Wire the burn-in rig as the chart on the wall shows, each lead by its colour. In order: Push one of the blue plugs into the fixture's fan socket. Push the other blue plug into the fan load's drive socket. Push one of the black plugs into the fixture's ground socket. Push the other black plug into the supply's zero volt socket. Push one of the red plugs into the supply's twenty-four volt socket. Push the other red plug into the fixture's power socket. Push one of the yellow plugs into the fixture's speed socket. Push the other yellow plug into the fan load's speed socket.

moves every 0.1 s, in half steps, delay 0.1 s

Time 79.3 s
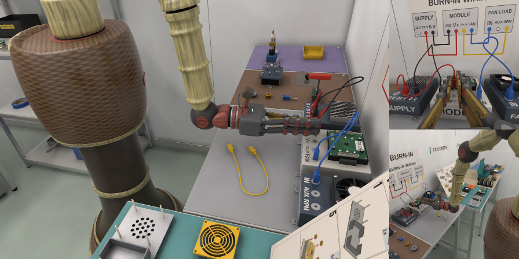C536 R567613395597506478478498402011e477508425

hold
hold
hold
hold
R499504503
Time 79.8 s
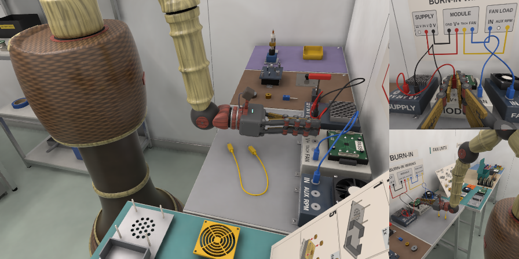C536 R567614396597506478478498402011e478508426

R500512504
R498516505
R497514503
R497510503
R496508502
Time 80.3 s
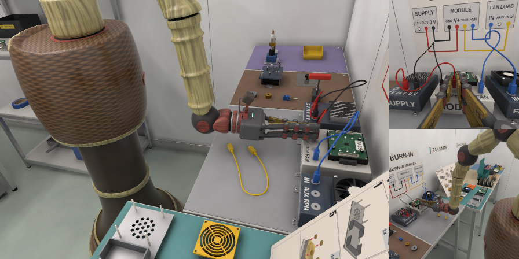C536 R567617396597506478478498402011e478512426

R496506502
hold
hold
hold
R496504502
R496512502
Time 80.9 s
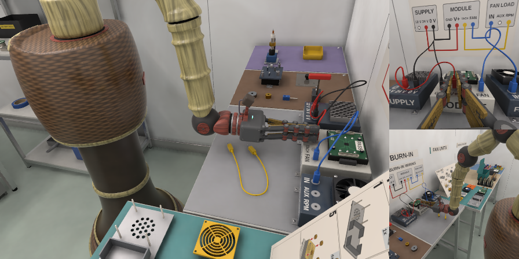C536 R567618396597506478478498402011e478513425

R494520502501500502500
R493526505502500504500
R493524505
hold
R495508504
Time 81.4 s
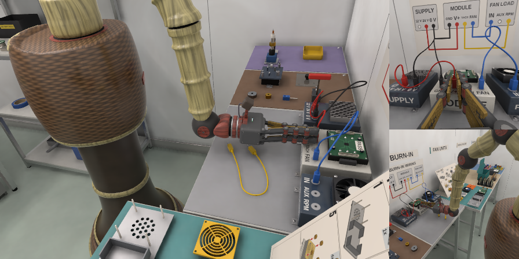C536 R567620396598504479479498402011e479516425

R496496502502500504500
R496500502502500504500
R494506502
R495508504
hold
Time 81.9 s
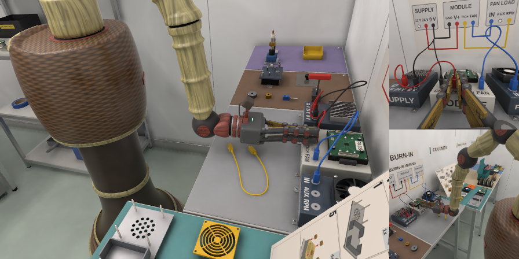C536 R567620396598505479479498402011e478516425

R495508504
hold
hold
R497502503
R499496503501500502510
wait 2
